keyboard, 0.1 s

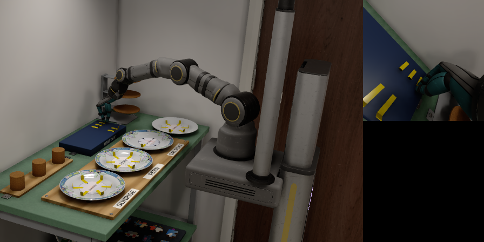R -266 696 1873, 13 99 -5, -93 14 34, 0, tips 13 32 105, 14 44 106, 5 37 62. Base. Camera 731, 3 34 94, 100 -8 0

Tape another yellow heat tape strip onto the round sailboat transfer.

> d3 r10 s1 q1 middle 0 0 -1
